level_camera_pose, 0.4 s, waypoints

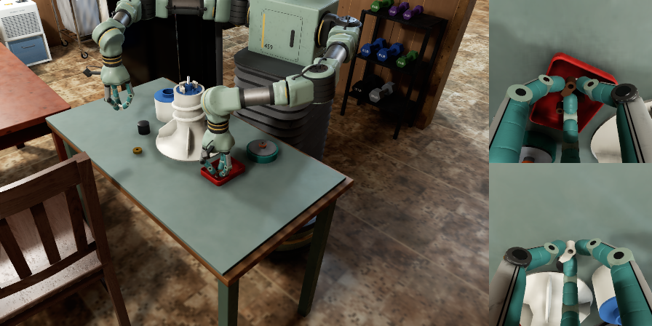R -409 683 1214, -1 100 0, 50 1 87, 13, tips 0 -15 147, 13 7 147, -12 7 147. L -53 754 954, 0 100 0, -98 0 -17, 15, tips 0 16 147, 14 -8 147, -12 -7 146. Base. Camera 1550, 2 61 80, 100 -3 0
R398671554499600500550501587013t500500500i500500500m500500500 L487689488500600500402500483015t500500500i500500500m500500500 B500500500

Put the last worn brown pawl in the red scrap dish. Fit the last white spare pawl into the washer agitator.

R415658549500600500516500599000t500503499i497498499m503497498 L487686488500600500402500483033t500513501i511494499m488493501
